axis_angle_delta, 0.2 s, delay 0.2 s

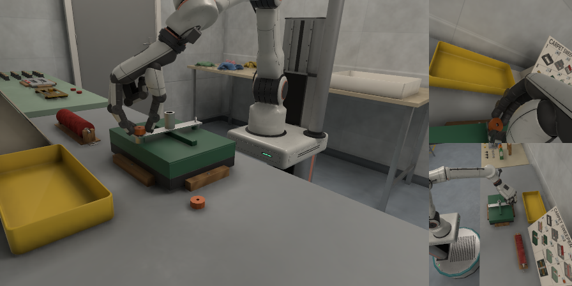R 692 95 937, -2 0 -100, 83 -55 -1, 19, tips 22 46 177, 34 88 178, 9 85 178, -14 59 80, -31 59 72. Camera 1016 686 1145, -65 -67 -35, -73 68 4

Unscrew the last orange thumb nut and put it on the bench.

position: 0.0 -0.1 0.0; rotation: 0.02 -0.02 1.00 28.3; gripper: 0.5; thumb: -0.1 1.2 -0.3; index: -0.1 -0.5 -0.1; middle: 0.0 -0.6 -0.2; ring: 0.0 0.2 -0.1; little: 0.0 0.0 0.0
